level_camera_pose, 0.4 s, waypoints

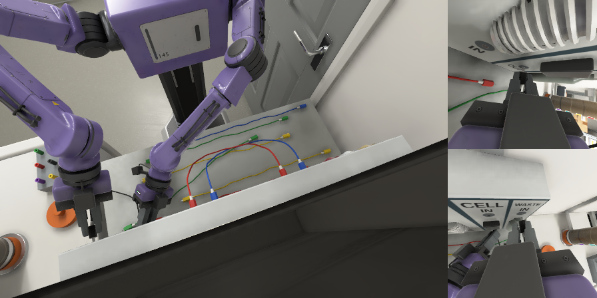R -287 517 21, -8 70 -70, -87 -40 -30, 14. L -226 678 32, -33 51 -80, -64 -74 -22, 14. Base. Camera 776, 0 93 37, 100 0 0
R428629255492570430413460470014 L444670258467551420436426478014 B500500500

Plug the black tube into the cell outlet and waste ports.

R428629255492571430413460470008 L446669256467551420437426478009
